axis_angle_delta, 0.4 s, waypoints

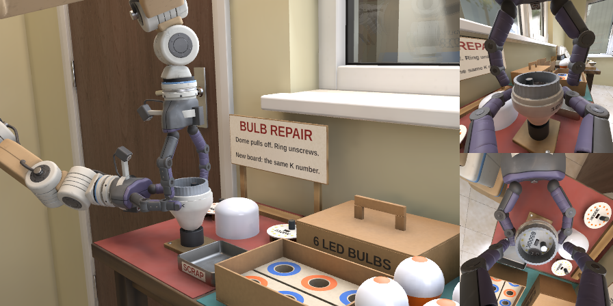R 438 -129 121, 1 -2 -100, 89 45 0, 92, tips 0 -55 146, 0 54 147. L 438 -125 93, 53 -85 0, -85 -53 0, 76, tips 0 48 146, 0 -44 146. Base. Camera -3 -913 361, 55 81 -21, 82 -57 -4

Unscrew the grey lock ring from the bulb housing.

right position: 0.0 -0.1 0.2; rotation: 0.53 0.57 0.63 0.5; gripper: 7.2; thumb: 0.0 1.2 0.0; index: 0.0 -1.1 0.0
left position: 0.0 0.0 0.0; rotation: -0.87 0.48 -0.13 0.1; gripper: 6.1; thumb: 0.0 -5.2 -1.8; index: 0.0 6.9 -3.8
base: 0.0 0.0 0.0
